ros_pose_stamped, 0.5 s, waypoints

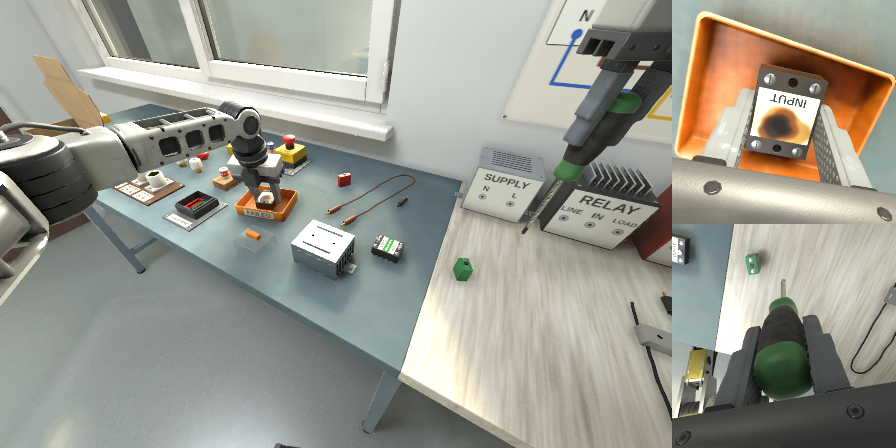R 432 -259 288, 0 0 -100, 11 -99 0, 29. L 610 239 30, 17 -1 -98, -5 -100 1, 43. Base. Head 6 42. Camera 123 9 397, 74 8 -67, 11 -99 0
right_pose: {position: {x: 0.4324, y: -0.2588, z: 0.2879}, orientation: {x: -0.999, y: -0.053, z: -0.001, w: 0.001}}
right_gripper: {position: 0.0289}
left_pose: {position: {x: 0.6102, y: 0.2393, z: 0.0303}, orientation: {x: 0.996, y: -0.024, z: 0.087, w: 0.005}}
left_gripper: {position: 0.0432}
base: {forward: 0.0000, left: 0.0000, turn_left: 0.000}
head: {pan: 0.108, tilt: 0.734}

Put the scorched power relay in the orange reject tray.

right_pose: {position: {x: 0.4322, y: -0.2587, z: 0.2883}, orientation: {x: -0.999, y: -0.053, z: -0.001, w: 0.001}}
right_gripper: {position: 0.0189}
left_pose: {position: {x: 0.6100, y: 0.2393, z: 0.0239}, orientation: {x: 0.996, y: -0.023, z: 0.089, w: 0.005}}
left_gripper: {position: 0.0332}
